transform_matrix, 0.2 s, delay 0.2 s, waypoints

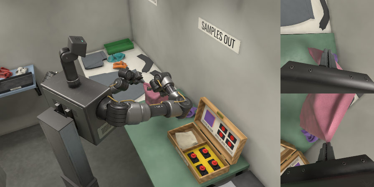R 647 -156 288, 70 10 -70, 49 64 58, 2. L 647 65 286, 71 -9 -70, 45 -71 55, 2. Base. Camera -523 -954 1376, 59 53 -61, 61 -79 -9
right matrix: -0.510 0.495 0.703 0.647 0.760 0.643 0.099 -0.156 -0.403 0.585 -0.704 0.288; gripper: 0.002
left matrix: 0.548 0.449 0.706 0.647 0.701 -0.707 -0.095 0.065 0.457 0.547 -0.702 0.286; gripper: 0.002
base: 0.000 0.000 0.000

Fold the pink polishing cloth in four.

right matrix: -0.513 0.499 0.699 0.652 0.759 0.644 0.097 -0.156 -0.402 0.580 -0.709 0.276; gripper: 0.001
left matrix: 0.550 0.448 0.705 0.651 0.701 -0.707 -0.098 0.065 0.454 0.548 -0.703 0.275; gripper: 0.000
